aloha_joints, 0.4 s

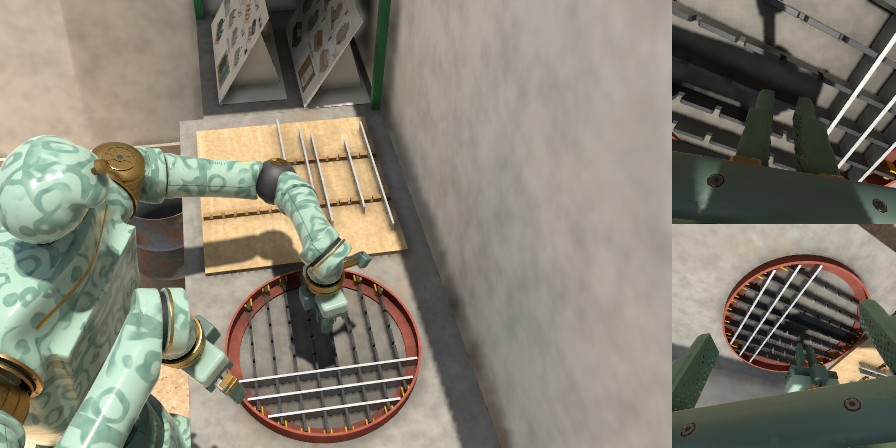R joints 131 47 -84 120 156 -106 49, 370 -129 311, 10 26 -96, -89 45 3, 110. L joints 79 30 -64 100 127 -138 -32, 496 138 90, 1 0 -100, 52 -85 1, 17. Torso joints 300. Base. Camera 612 -595 1176, -9 67 -74, 98 17 3
[1.379, 0.519, -1.113, 1.746, 2.217, -2.411, -0.560, 0.15, 2.290, 0.817, -1.462, 2.090, 2.726, -1.852, 0.853, 1.00, 0.300, 0.000, 0.000, 0.000]

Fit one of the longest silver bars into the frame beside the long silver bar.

[1.324, 0.841, -1.060, 1.917, 2.250, -2.346, -0.418, 0.15, 2.288, 0.817, -1.462, 2.091, 2.725, -1.852, 0.853, 1.00, 0.300, 0.000, 0.000, 0.000]
